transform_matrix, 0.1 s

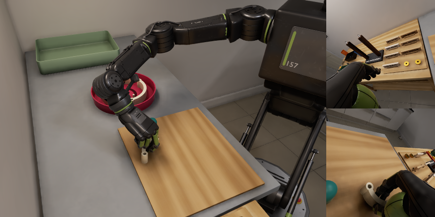R 509 -325 40, 0 0 -100, -12 99 0, 8, tips 15 35 124, 24 58 126, 6 59 125, -10 42 56, -22 41 51. L 401 149 280, 0 1 -100, -100 0 0, 96, tips 15 12 123, 21 -106 124, 4 -106 125, -13 -107 122, -28 -104 102. Base. Camera 935 17 610, -66 -44 -62, -57 82 2
right matrix: -0.993 -0.118 0.000 0.509 -0.118 0.993 0.003 -0.325 -0.001 0.003 -1.000 0.040; gripper: 0.008; thumb: 0.015 0.035 0.124; index: 0.024 0.058 0.126; middle: 0.006 0.059 0.125; ring: -0.010 0.042 0.056; little: -0.022 0.041 0.051
left matrix: 0.000 -1.000 0.003 0.401 -1.000 0.000 0.005 0.149 -0.005 -0.003 -1.000 0.280; gripper: 0.096; thumb: 0.015 0.012 0.123; index: 0.021 -0.106 0.124; middle: 0.004 -0.106 0.125; ring: -0.013 -0.107 0.122; little: -0.028 -0.104 0.102
base: 0.000 0.000 0.000

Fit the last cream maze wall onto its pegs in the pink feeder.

right matrix: -0.994 -0.109 -0.001 0.509 -0.109 0.994 0.004 -0.326 0.000 0.004 -1.000 0.064; gripper: 0.000; thumb: 0.017 0.054 0.117; index: 0.022 0.047 0.122; middle: 0.005 0.050 0.121; ring: -0.010 0.044 0.055; little: -0.021 0.041 0.051
